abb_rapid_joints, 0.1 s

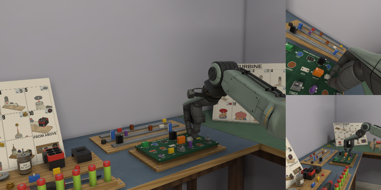R joints 40 -3 112 2 -67 -1, 477 -294 810, 8 -4 -100, 78 -62 9, 0, tips 19 44 149, 22 69 150, 8 53 90, -13 49 80. Torso joints 645. Base. Camera 130 513 1104, 56 -81 -18, -83 -56 -4
MoveAbsJ [39.7,-3.1,112.3,2.0,-67.2,-0.9], vmax, fine, tool0;
g_MoveTo 0.0;
Set_thumb [19.5,43.9,149.0];
Set_index [21.9,68.9,150.3];
Set_middle [8.1,52.7,89.8];
Set_ring [-13.2,48.6,79.5];
Set_torso [645.0];
Set_base [0.0,0.0,0.0];

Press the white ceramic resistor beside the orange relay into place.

MoveAbsJ [40.0,-3.4,112.4,2.3,-67.0,-1.3], vmax, fine, tool0;
g_MoveTo 0.5;
Set_thumb [19.5,48.0,148.1];
Set_index [21.9,63.9,150.3];
Set_middle [8.1,52.8,90.0];
Set_ring [-13.2,48.6,79.7];
